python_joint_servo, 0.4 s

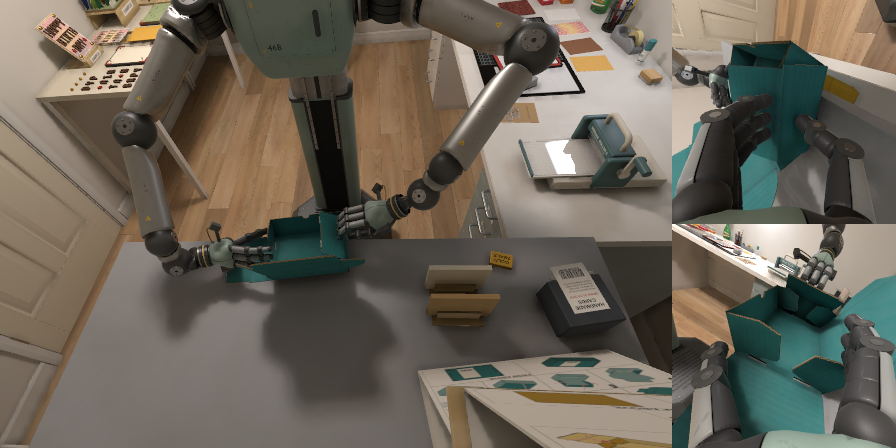R joints 63 33 -103 52 -39 80 78, 508 -115 878, -32 94 -14, 82 35 45, 126, tips 0 -77 144, 23 75 146, 0 75 146, -23 78 145. L joints 81 57 -121 104 -11 23 53, 480 116 889, 7 -81 -58, -6 57 -82, 28, tips 0 24 145, 23 -22 147, 0 -22 147, -23 -22 147. Torso joints 788. Base. Camera 981 194 1666, -56 -12 -82, -5 99 -11
right.servo_j([1.093, 0.579, -1.804, 0.909, -0.677, 1.392, 1.360])
right.gripper.move(0.126)
right.move_thumb(0.000, -0.077, 0.144)
right.move_index(0.023, 0.075, 0.146)
right.move_middle(0.000, 0.075, 0.146)
right.move_ring(-0.023, 0.078, 0.145)
left.servo_j([1.411, 0.992, -2.115, 1.810, -0.193, 0.400, 0.928])
left.gripper.move(0.028)
left.move_thumb(0.000, 0.024, 0.145)
left.move_index(0.023, -0.022, 0.147)
left.move_middle(0.000, -0.022, 0.147)
left.move_ring(-0.023, -0.022, 0.147)
torso.move(0.788)
base.move(0.000, 0.000, 0.000)

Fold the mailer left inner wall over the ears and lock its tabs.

right.servo_j([0.813, 0.767, -1.368, 1.225, -0.671, 1.036, 1.458])
right.move_thumb(0.000, -0.076, 0.145)
right.move_ring(-0.023, 0.071, 0.148)
left.servo_j([1.410, 0.990, -2.116, 1.806, -0.195, 0.405, 0.930])
left.move_ring(-0.023, -0.019, 0.146)
